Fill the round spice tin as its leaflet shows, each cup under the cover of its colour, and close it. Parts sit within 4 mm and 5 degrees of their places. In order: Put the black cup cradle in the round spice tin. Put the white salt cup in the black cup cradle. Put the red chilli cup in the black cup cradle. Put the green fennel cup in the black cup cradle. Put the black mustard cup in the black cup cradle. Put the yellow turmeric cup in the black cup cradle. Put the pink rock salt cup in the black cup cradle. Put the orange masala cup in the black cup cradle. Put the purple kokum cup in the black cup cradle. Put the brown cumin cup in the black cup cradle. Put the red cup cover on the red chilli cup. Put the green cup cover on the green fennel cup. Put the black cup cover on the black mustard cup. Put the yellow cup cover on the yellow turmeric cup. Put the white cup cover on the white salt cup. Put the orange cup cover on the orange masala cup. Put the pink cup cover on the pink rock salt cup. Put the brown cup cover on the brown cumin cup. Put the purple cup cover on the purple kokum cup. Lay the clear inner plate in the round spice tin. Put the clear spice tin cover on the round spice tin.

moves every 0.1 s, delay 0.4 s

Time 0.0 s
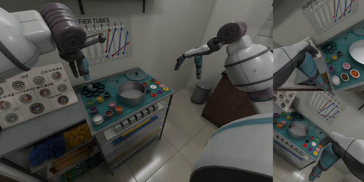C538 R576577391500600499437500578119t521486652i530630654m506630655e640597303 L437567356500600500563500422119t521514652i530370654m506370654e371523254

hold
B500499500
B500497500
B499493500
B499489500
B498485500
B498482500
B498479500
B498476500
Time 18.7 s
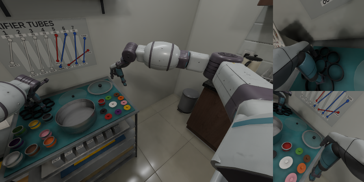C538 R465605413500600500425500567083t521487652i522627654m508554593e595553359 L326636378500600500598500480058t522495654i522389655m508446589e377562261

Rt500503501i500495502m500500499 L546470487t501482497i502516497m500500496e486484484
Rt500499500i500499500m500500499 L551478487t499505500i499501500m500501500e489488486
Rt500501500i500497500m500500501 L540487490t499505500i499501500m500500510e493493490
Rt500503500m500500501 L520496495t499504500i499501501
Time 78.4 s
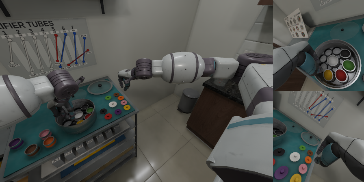C539 R477605393485597519440476576003t521541653i524575655m508554593e617550347 L406613340511599497598489482004t521459653i524425655m509445593e363543244

L451514483501507500500e486505458
L463523488501506500500e491510470
L477529492501505500500
L490526497
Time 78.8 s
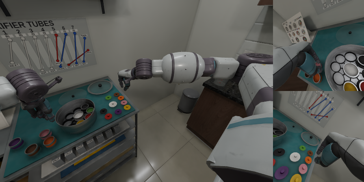C538 R477605393485597519440476576003t521541653i524575655m508554593e617550347 L385610333510599496595489471004t521459653i524425655m509445593e355538227

L497517499
L500507501
L501504500
hold
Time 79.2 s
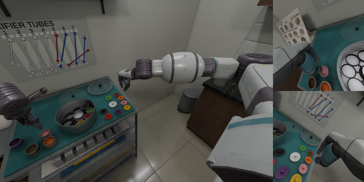C538 R477605393485597519440476576003t521541653i524575655m508554593e617550347 L372618329510599496593489464004t521459653i524425655m509445593e350542214

hold
hold
L500509501
L500518501
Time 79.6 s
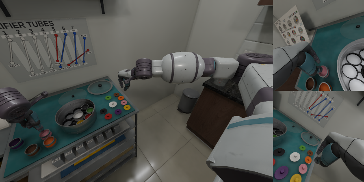C538 R477605393485597519440476576003t521541653i524575655m508554593e617550347 L371623328510599496593489464004t521459653i524425655m509445593e350545214

L500521501e501507503
L500515501
L500507500
hold
L500501499
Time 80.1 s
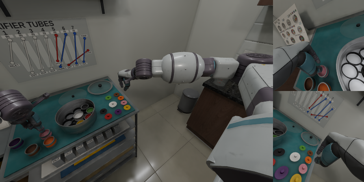C538 R477605393485597519440476576003t521541653i524575655m508554593e617550347 L371626328510599496593489464004t521459653i524425655m509445593e350547214

L500501500t500498500i500503500
Lt500495500i500506500
Li500506500
Lt501494500i501507500
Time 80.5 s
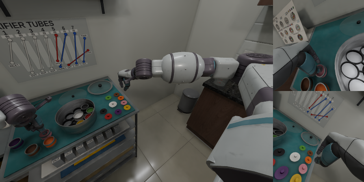C538 R477605393485597519440476576003t521541653i524575655m508554593e617550347 L371630329510599496592489464004t521459653i524425655m509445593e350548215

Lt501494500i501506500
Lt500494499i500503499
Lt500497499i500504499
Lt500495498i501507498m500500499
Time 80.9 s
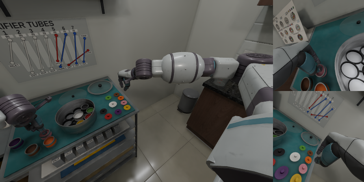C538 R477605393485597519440476576003t521541653i524575655m508554593e617550347 L371630329510599496592489464000t521457654i524429656m509445593e350548215

Lt501491497i502510497m500501496
Lt501488496i502513496
L501499500t501489497m500500496
L501486500500502500500m500500496
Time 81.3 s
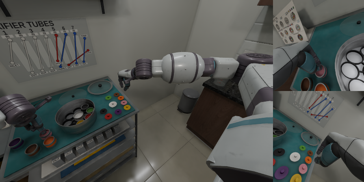C538 R477605393485597519440476576003t521541653i524575655m508554593e617550347 L371630329510599496593489464000t521453654i525434656m509445593e350548215

L502471501500504500500m500500496
L506455503500505500500m500500496e499477498
L514449507500507500500e501474504
L527452513500508500500m500500496e504476513
